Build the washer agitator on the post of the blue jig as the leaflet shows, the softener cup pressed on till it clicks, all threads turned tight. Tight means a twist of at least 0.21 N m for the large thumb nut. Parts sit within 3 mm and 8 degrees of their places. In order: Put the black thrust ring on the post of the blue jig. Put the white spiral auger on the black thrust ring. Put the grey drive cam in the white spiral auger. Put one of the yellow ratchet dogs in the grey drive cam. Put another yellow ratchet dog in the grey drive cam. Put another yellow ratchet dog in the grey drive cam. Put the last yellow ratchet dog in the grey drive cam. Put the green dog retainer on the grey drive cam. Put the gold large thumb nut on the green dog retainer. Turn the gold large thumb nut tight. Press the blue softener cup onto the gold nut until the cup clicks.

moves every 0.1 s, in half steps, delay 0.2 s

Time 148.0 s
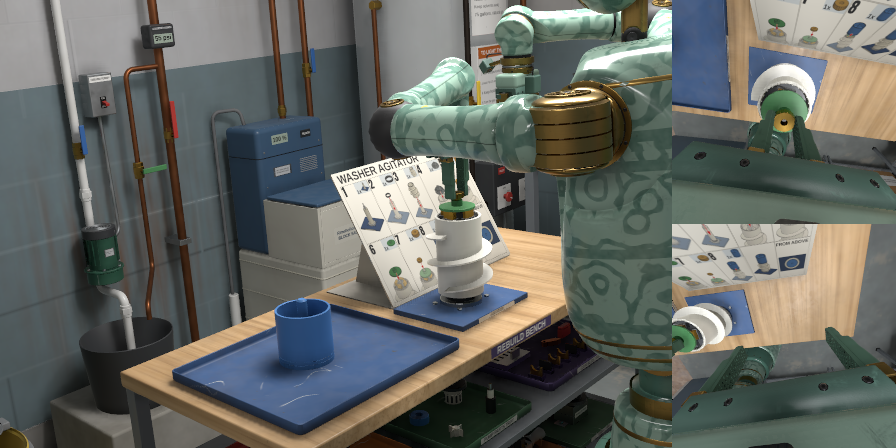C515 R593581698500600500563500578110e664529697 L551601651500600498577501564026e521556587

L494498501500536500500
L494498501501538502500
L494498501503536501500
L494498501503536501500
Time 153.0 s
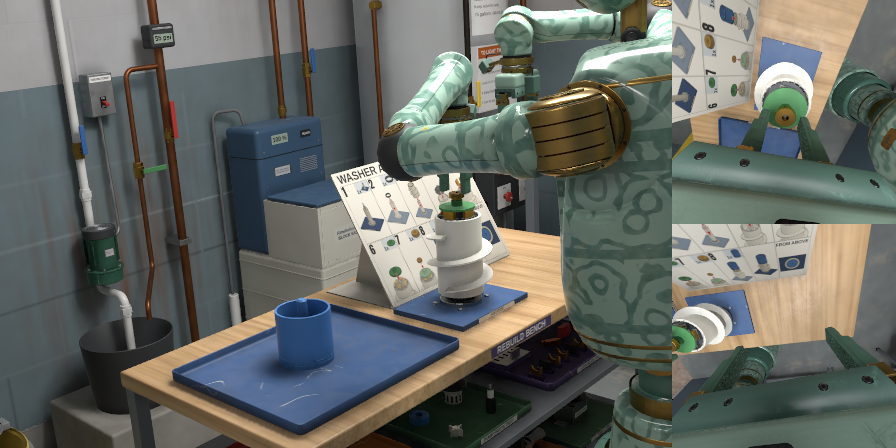C515 R593581698500600500563500578110e664529697 L550598651499600499571500429040e524564588

L420512444500470500500
L417520441500468500500
L417524441500468500497
L417526441500466500500e461526426
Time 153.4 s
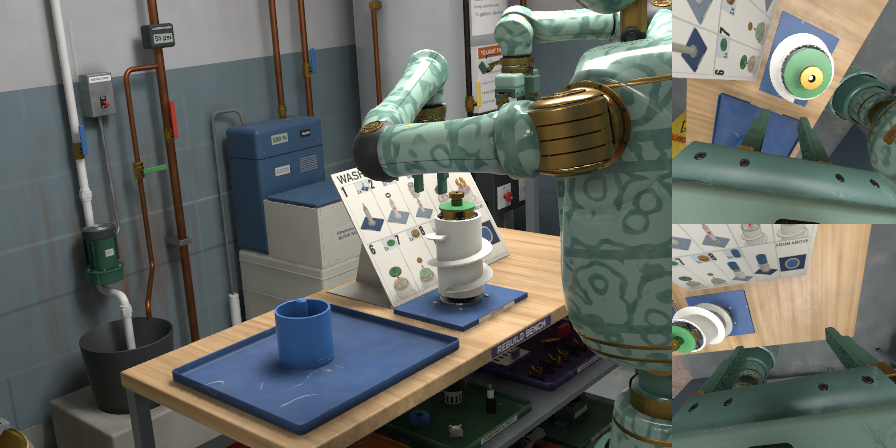C515 R592581698500600500563500578110e664529697 L536597641500600500582500443040e512563577

L418526443500466500500
L419530445498468501500
L420532444498468501500
L420532444500468500500
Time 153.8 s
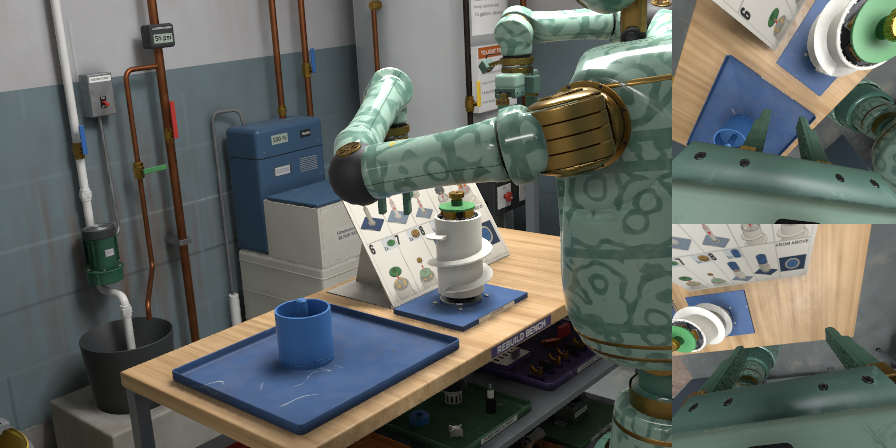C515 R592581698500600500563500578110e665529697 L518602628500600500594500466037e503568560

L418534443500468500500
L418536443500468500500
L420538444500468500500
L424538446498468501500
